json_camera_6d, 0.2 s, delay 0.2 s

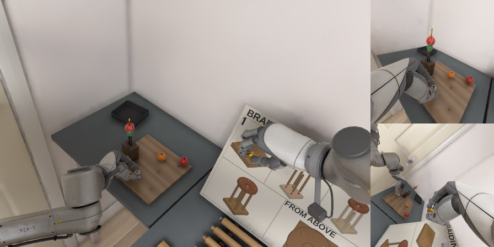R 146 70 645, -26 28 93, -69 -72 3, 8, tips 17 39 134, 26 64 135, 7 62 135, -11 47 60. L -145 144 864, 55 43 72, 36 65 -67, 4, tips 16 -37 134, 17 -66 136, 7 -48 70, -11 -46 62. Base. Camera 737, 10 -74 -67
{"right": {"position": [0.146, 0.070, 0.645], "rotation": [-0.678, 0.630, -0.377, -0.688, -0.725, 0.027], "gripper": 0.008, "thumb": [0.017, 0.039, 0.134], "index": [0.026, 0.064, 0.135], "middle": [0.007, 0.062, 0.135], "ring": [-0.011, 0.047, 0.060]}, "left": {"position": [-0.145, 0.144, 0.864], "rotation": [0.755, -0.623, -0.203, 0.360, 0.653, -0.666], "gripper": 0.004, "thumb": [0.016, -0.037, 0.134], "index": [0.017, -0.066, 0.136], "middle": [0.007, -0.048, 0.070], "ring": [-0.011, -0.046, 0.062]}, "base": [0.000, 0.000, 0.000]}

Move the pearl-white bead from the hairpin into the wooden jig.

{"right": {"position": [0.146, 0.070, 0.645], "rotation": [-0.679, 0.630, -0.377, -0.688, -0.725, 0.027], "gripper": 0.000, "thumb": [0.016, 0.047, 0.131], "index": [0.024, 0.058, 0.133], "middle": [0.007, 0.060, 0.134], "ring": [-0.011, 0.047, 0.060]}, "left": {"position": [-0.146, 0.151, 0.869], "rotation": [0.755, -0.624, -0.203, 0.360, 0.653, -0.666], "gripper": 0.000, "thumb": [0.016, -0.046, 0.132], "index": [0.018, -0.058, 0.134], "middle": [0.007, -0.048, 0.070], "ring": [-0.011, -0.046, 0.062]}, "base": [0.000, 0.000, 0.000]}
